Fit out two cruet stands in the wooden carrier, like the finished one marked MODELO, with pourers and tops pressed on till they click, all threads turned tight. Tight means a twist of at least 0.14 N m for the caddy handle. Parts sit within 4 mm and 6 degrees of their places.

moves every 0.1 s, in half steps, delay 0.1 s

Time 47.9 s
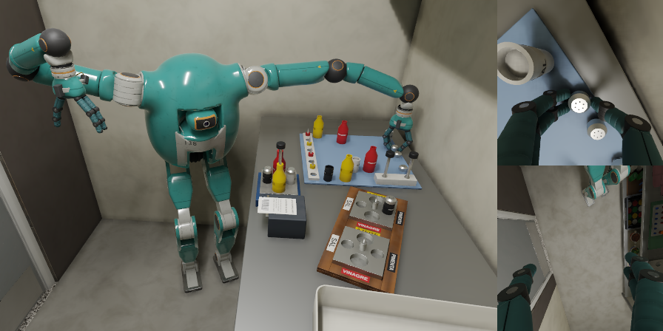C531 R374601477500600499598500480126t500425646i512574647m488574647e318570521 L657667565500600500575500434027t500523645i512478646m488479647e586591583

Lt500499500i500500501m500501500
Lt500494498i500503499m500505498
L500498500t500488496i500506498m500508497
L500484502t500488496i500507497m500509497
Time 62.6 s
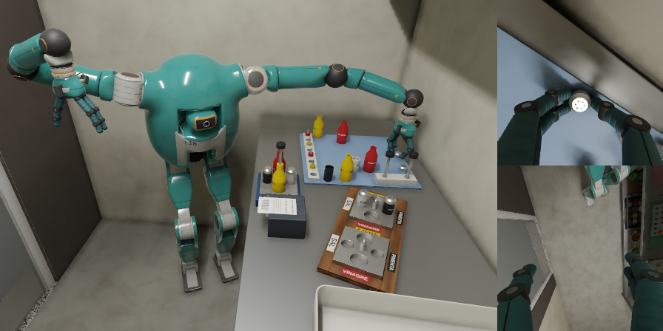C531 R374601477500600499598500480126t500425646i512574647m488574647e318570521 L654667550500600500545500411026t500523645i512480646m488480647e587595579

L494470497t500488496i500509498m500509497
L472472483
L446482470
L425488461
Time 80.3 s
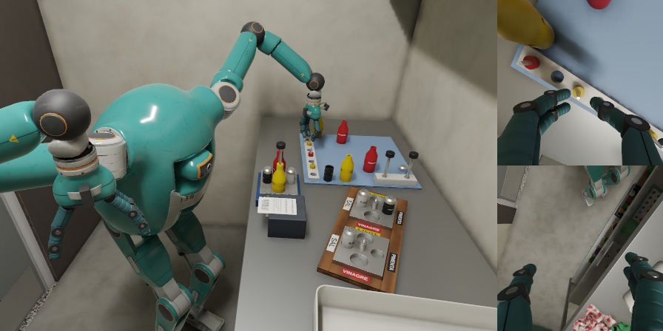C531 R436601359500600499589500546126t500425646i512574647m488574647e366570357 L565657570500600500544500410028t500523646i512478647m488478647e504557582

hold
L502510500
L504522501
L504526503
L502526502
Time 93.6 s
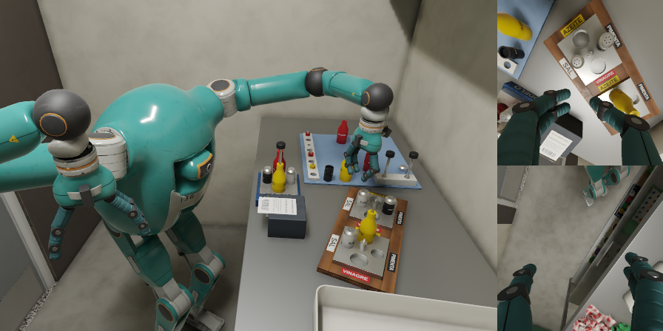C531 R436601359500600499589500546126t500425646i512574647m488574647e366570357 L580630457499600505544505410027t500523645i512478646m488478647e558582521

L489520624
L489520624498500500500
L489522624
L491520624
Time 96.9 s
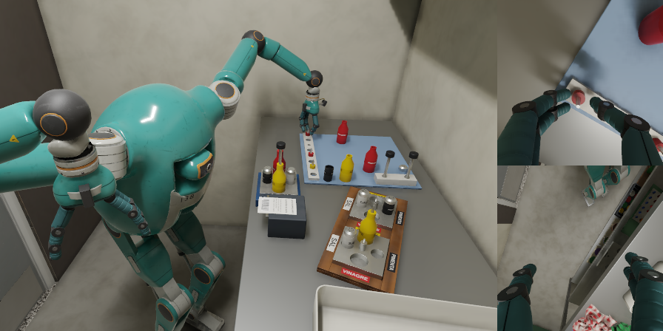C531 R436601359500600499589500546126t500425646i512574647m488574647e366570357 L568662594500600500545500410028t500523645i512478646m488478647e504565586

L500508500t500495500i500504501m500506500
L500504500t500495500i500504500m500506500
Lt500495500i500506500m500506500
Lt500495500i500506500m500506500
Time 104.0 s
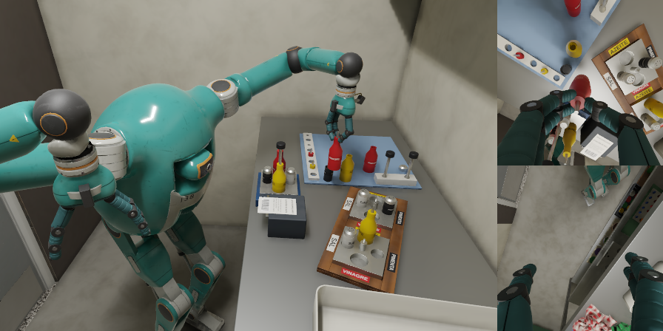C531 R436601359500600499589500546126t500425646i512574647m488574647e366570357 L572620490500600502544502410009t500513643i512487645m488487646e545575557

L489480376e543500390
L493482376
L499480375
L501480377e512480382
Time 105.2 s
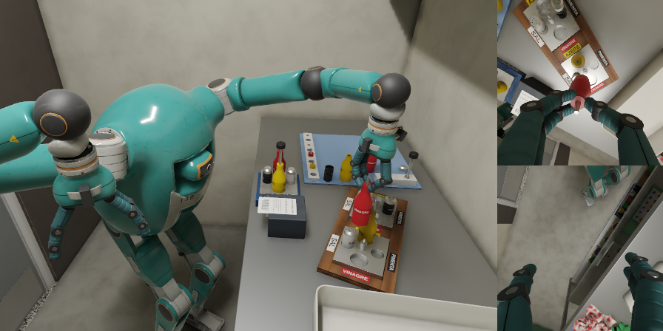C531 R436601359500600499589500546126t500425646i512574647m488574647e366570357 L572613413499600503544503410009t500513643i512487645m488487646e548572480

L506576467
L504568483
L501550494
L500534498
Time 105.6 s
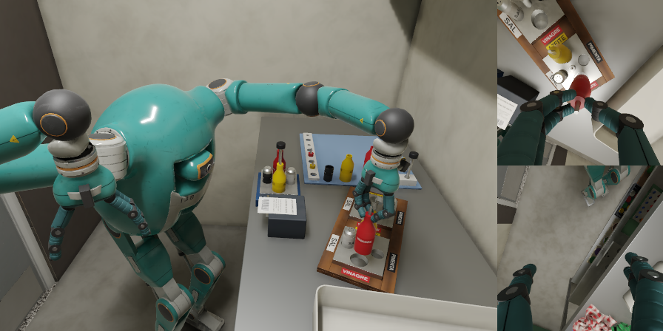C531 R436601359500600499589500546126t500425646i512574647m488574647e366570357 L573628404500600502544502410009t500513643i512487645m488487646e545579471

L500516500
L500506500
hold
hold
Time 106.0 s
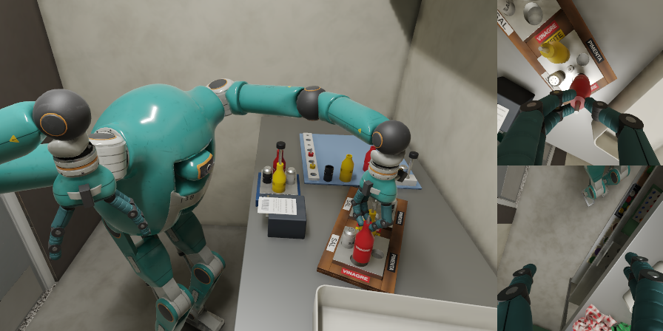C531 R436601359500600499589500546126t500425646i512574647m488574647e366570357 L573633404500600502544502410009t500513643i512487645m488487646e545582472

hold
L498504500502500502500
L498508498506500501500
L498512498506500501500
L498510500
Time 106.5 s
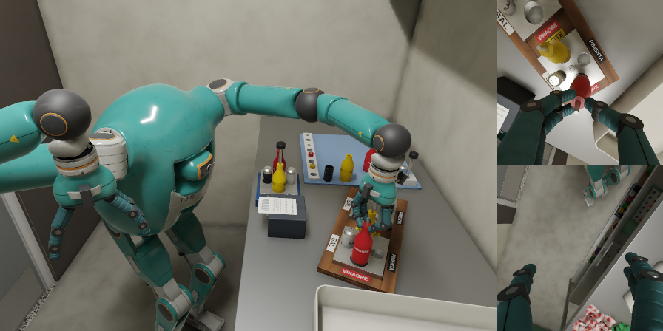C531 R436601359500600499589500546126t500425646i512574647m488574647e366570357 L573635403499600505544505410009t500513643i512487645m488487646e544583470

L500512500
L500512500i500534480
L500512500
L500514500
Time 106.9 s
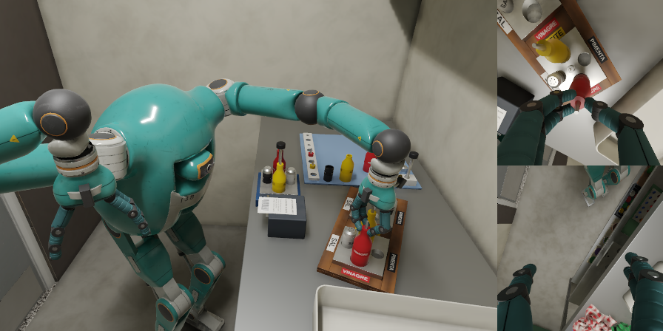C531 R436601359500600499589500546126t500425646i512574647m488574647e366570357 L573637403499600505544505410009t500513643i512487645m488487646e544584469

L500514500
L500512500
L500506500
L500504500
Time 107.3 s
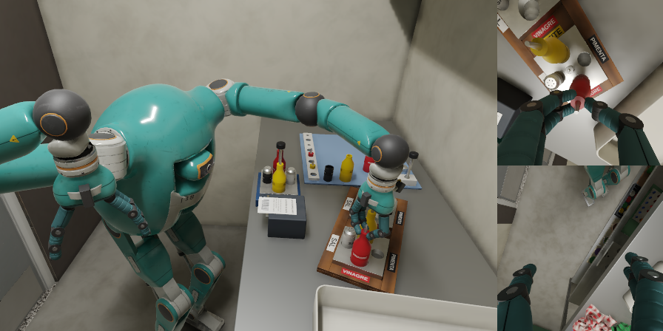C531 R436601359500600499589500546126t500425646i512574647m488574647e366570357 L573640403499600505544505410009t500513643i512487645m488487646e544585469

L500502500
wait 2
Lt500479489i500518492m500519492
L500498500t500500501i500501500m500501500
Lt500501500i500499500m500499500
Lt500502500i500498500m500498500
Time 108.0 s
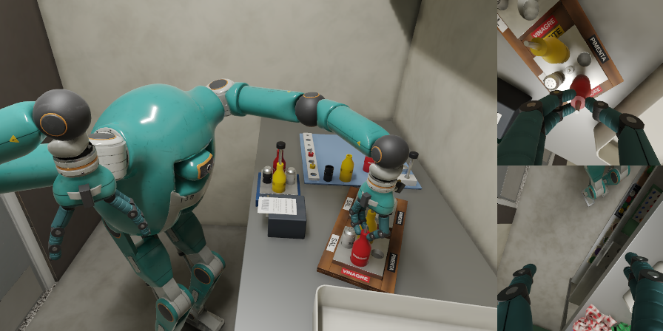C531 R436601359500600499589500546126t500425646i512574647m488574647e366570357 L573640403499600505544505410012t500515644i512486646m488486647e544586469

Lt500502499i500497499m500497499
Lt500502499
Li500498500m500498500
L500490500
L500470500
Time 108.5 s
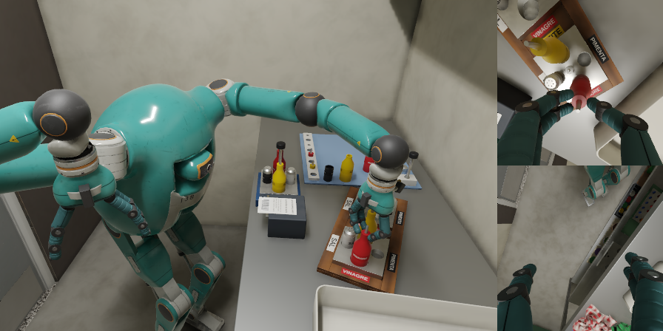C531 R436601359500600499589500546126t500425646i512574647m488574647e366570357 L573640404499600505544505410019t500518644i512482645m488482646e544586469

L499454508t500503501i500497500m500497500
L497446525m500496500
L498454551t500504502i500497501
L498470581i500498501
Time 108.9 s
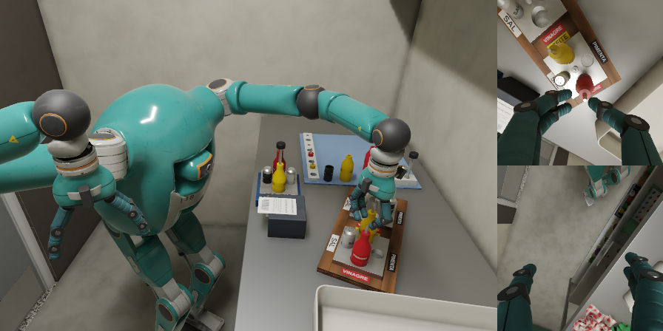C531 R436601359500600499589500546126t500425646i512574647m488574647e366570357 L573630407499600505544505410024t500521644i512480646m488480646e545581472

L497492605500500500500
L495506620498500500500
L493516626
L494522628
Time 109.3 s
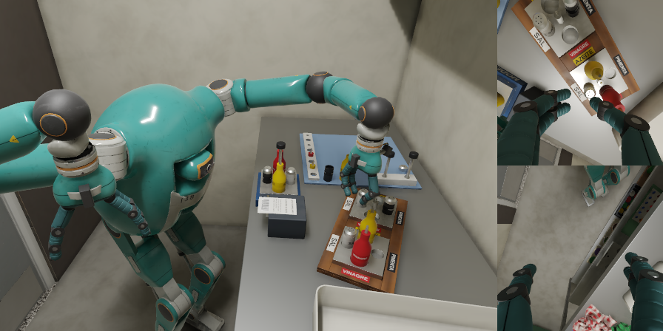C531 R436601359500600499589500546126t500425646i512574647m488574647e366570357 L571629430500600504544504410027t500523645i512479647m488478646e556579497

L495526626500500500500
L495526624
L493526624
L493524624500500502500
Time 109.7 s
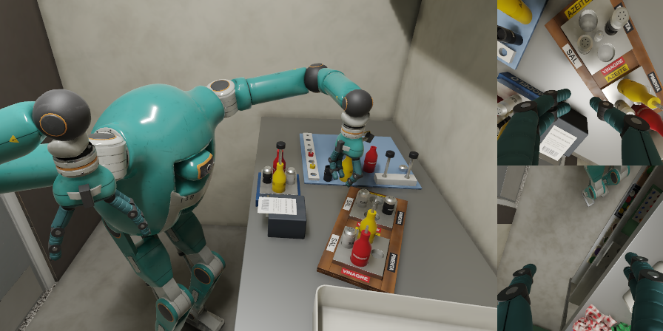C531 R436601359500600499589500546126t500425646i512574647m488574647e366570357 L570634457500600504544503410027t500523646i512479647m488478646e557580525

L495524624498500500500e459486622
L495524626
L493524626
L493526624500500502500
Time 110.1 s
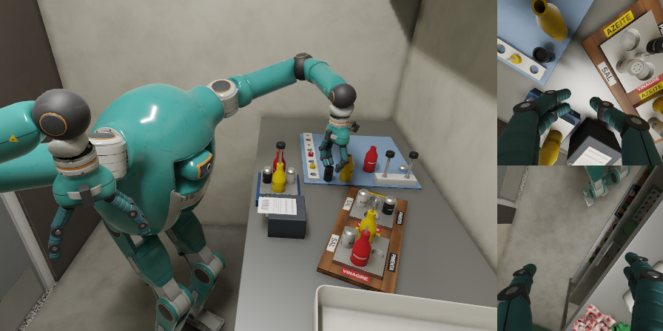C531 R436601359501600499589500546126t500425646i512574647m488574647e366570357 L568640484500600502544502410027t500523646i512479647m488478646e549578552

L495524624
L493524626
L493524626500500500500
L493524626
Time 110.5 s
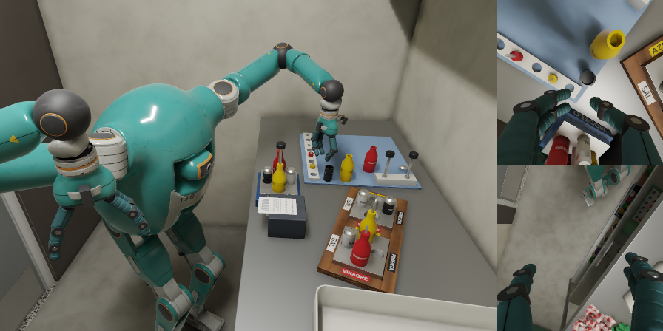C531 R436601359500600499589500546126t500425646i512574647m488574647e366570357 L566645511500600502545502410027t500523646i512479647m488478646e532574572

L495526622
L496526613498502500500e424478538
L496524599
L496524581
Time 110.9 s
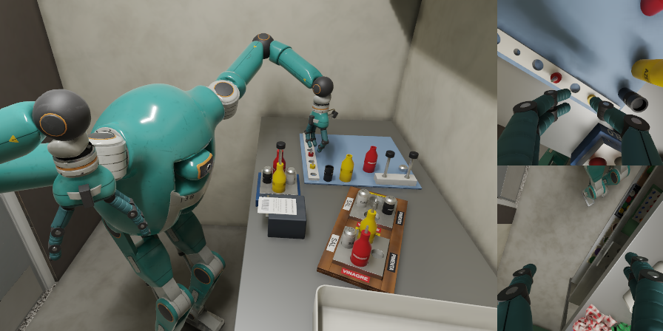C531 R436601359500600499589500546126t500425646i512574647m488574647e366570357 L564651536500600500544500410027t500523646i512479647m488478646e514567583

L497526559
L500526532
L499522512
L500514502
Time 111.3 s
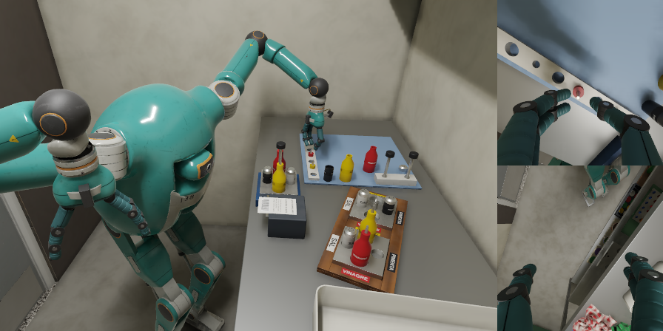C531 R436601359500600499589500546126t500425646i512574647m488574647e366570357 L564656547500600500544500410027t500523646i512479647m488478646e507565585

hold
hold
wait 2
L500510498
L500522498
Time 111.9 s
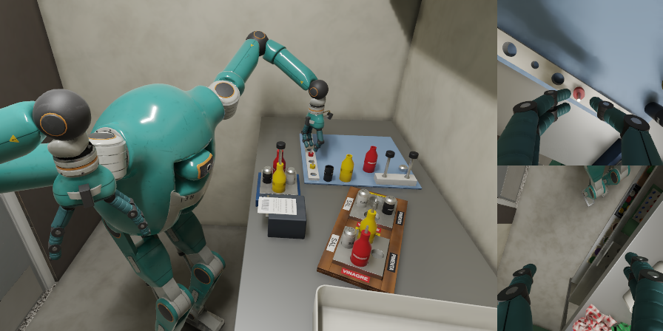C531 R436601359500600499589500546126t500425646i512574647m488574647e366570357 L564657547500600500544500410027t500523646i512479647m488478646e508565585

L500528498
L500526500
L500522500
L500516500t500496500i500504500m500504500
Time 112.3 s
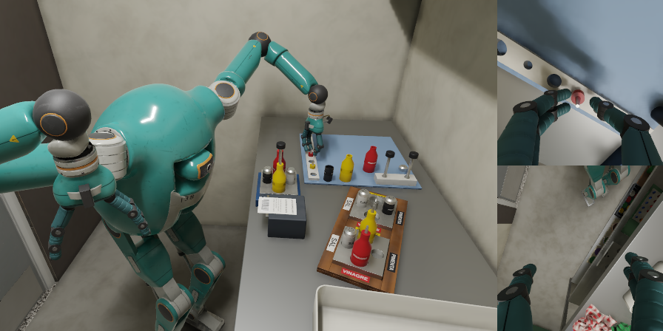C531 R436601359500600499589500546126t500425646i512574647m488574647e366570357 L564662547500600500544500410027t500523646i512479647m488478646e511566584

L500510500t500495500i500505500
Lt500495500i500505500m500504500
L500502500t500495500i500505500m500504500
Lt500495500i500505500m500504500
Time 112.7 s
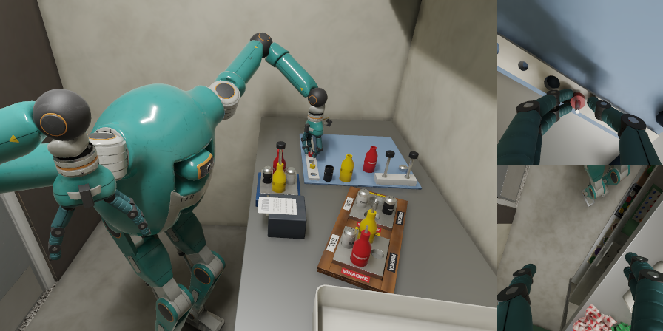C531 R436601359500600499589500546126t500425646i512574647m488574647e366570357 L564665547500600500544500410019t500518645i512483647m488482646e512567583

Lt500495500i500505500m500504500
Lt500498499i500502499m500502499
Lt500493497i500506498m500505498
Lt500488495i500509496m500509497
L500498500t500487495i500510496m500509497
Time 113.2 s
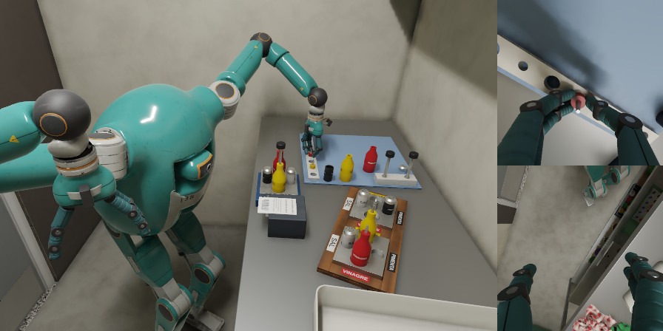C531 R436601359500600499589500546126t500425646i512574647m488574647e366570357 L564665547500600500544500410014t500516646i512485647m488484646e512567583

L502484500t500487495i500511496m500510497
L508468497
L525460487
L546458478
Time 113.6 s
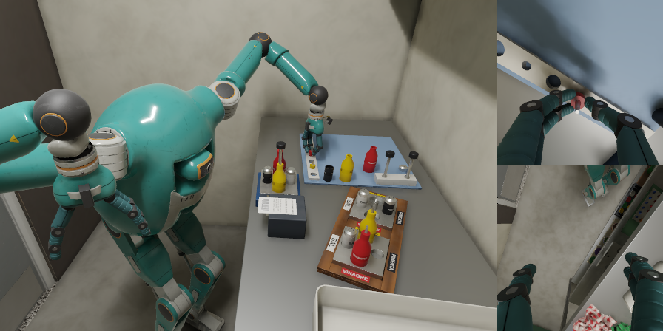C531 R436601359500600499589500546126t500425646i512574647m488574647e366570357 L565661547500600500544500410012t500514645i512486647m488484646e511566584

L565458470
L578454464
L588452459
L591452455500498500500
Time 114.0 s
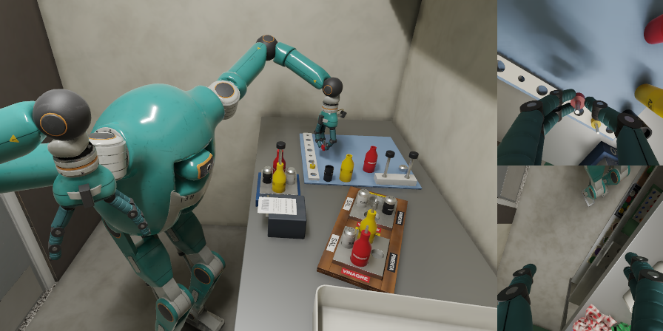C531 R436601359500600499589500546126t500425646i512574647m488574647e366570357 L577652541500600500544500410012t500514645i512486647m488484646e519569580

L593452454
L593454456
L586458459e565524440
L576466464e557512437
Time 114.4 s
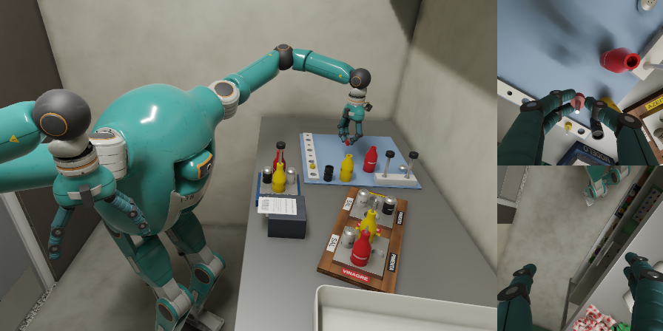C531 R436601359500600499589500546126t500425646i512574647m488574647e366570357 L598642531499600500544500410012t500514645i512486646m488484646e535576570

L567472470e549512440
L553482475e540512447
L536496483500500500500
L523504489
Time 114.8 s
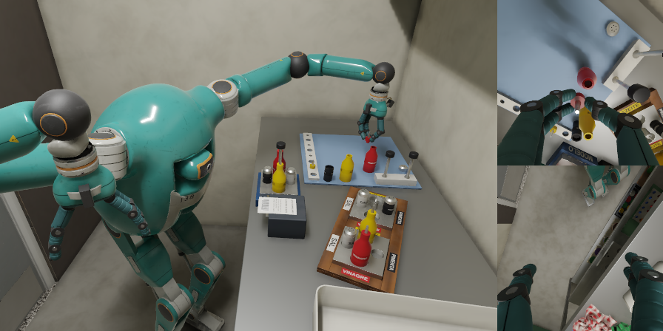C531 R436602359500600499589500546126t500425646i512574647m488574647e366570357 L612636525499600501544501410012t500514645i512486646m488484646e545579558

L512506497
L504504500500500498500
hold
hold
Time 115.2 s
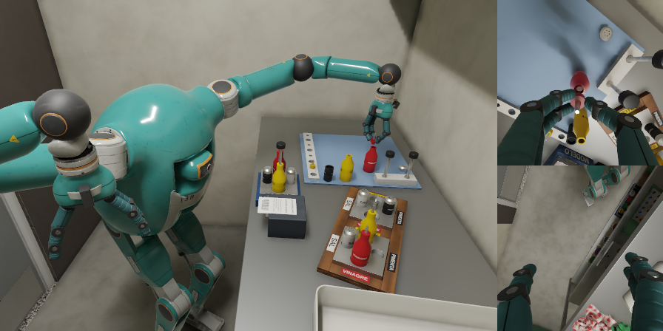C531 R436601359500600499589500546126t500425646i512574647m488574647e366570357 L616636523500600500544500410012t500514645i512486646m488484646e548580554

hold
L504506500502500500500
L508512501
L508514501502500500500
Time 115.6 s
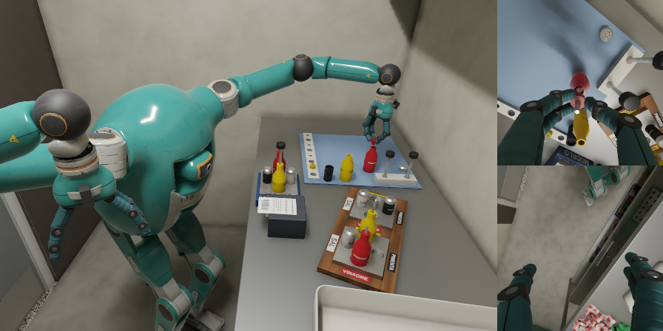C531 R436601359500600499589500546126t500425646i512574647m488574647e366570357 L616637523500600501544501410012t500514645i512486646m488484646e548580554

L506512501
L502510500
L500508498
L500508498
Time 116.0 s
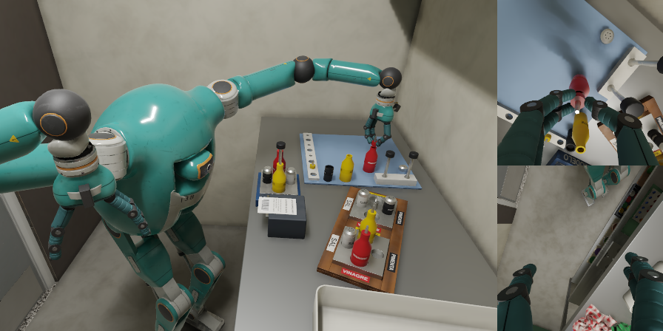C531 R436601359500600499589500546126t500425646i512574647m488574647e366570357 L617640524500600502544501410012t500514645i512486646m488484646e549581553

L500510500
L500510500
L500508500
hold
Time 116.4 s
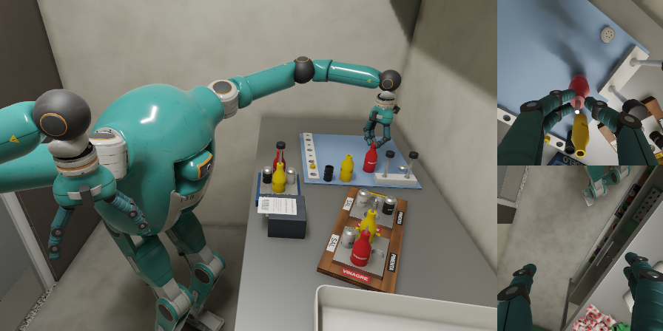C531 R436601359500600499589500546126t500425646i512574647m488574647e366570357 L617642523500600501544501410012t500514645i512486646m488484646e549582553

hold
hold
L500506500t500478488i500519492m500519492
L500510500t500465476i500530484m500529484
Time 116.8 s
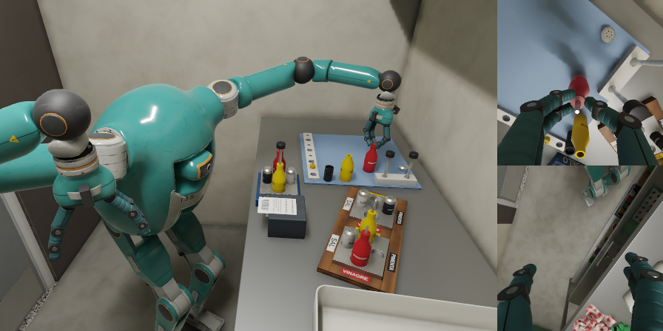C531 R436601359500600499589500546126t500425646i512574647m488574647e366570357 L617642523500600501544501410012t500514645i512486646m488484646e549582553

L500514500t500460470i500534480m500534480
L500518500i500534480
L500522502
L500526502t500462472
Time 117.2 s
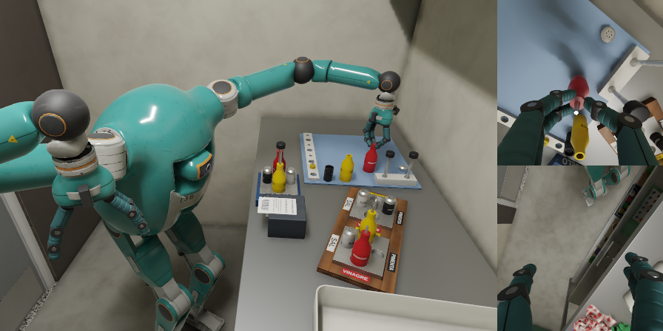C531 R436601359501600499589500546126t500425646i512574647m488574647e366570357 L617643523501600501544501410009t500512644i512486646m488485645e549582553

L500530502t500462472m500533482
L500534502
hold
L500532502
hold
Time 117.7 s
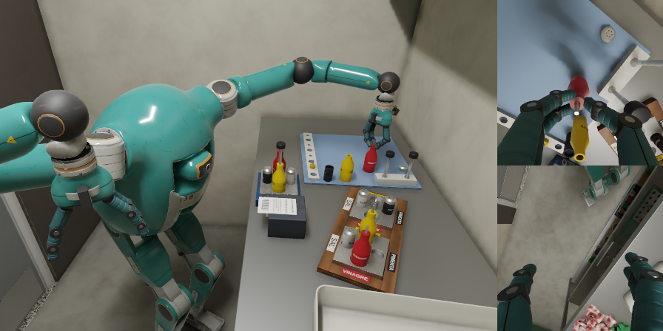C531 R435602358501600499589500546126t500425646i512574647m488574647e366570357 L617643523501600501545501410009t500512643i512487645m488486645e549583553

hold
L500512502
L500494502
L500476500
L495462495
